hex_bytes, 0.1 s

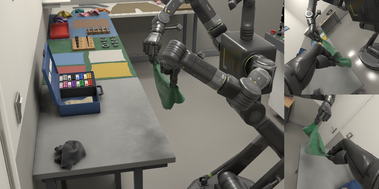R 48 629 1647, -11 94 -33, -30 -34 -89, 0, tips 16 43 124, 24 52 126, 5 44 124, -10 43 56, -22 42 51. L 122 628 1407, 0 98 18, 3 18 -98, 0, tips 15 -37 127, 25 -49 125, 9 -52 128, -10 -43 56, -22 -42 51. Base. Camera 1808, 0 44 90, 100 1 0

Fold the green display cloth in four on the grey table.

8067FD7FC800800800FFF8008008008008008008008008008008008008008008008077FD7FE7FF7F9801FFF80080080080080080080080080080080080080080080077E8007FF
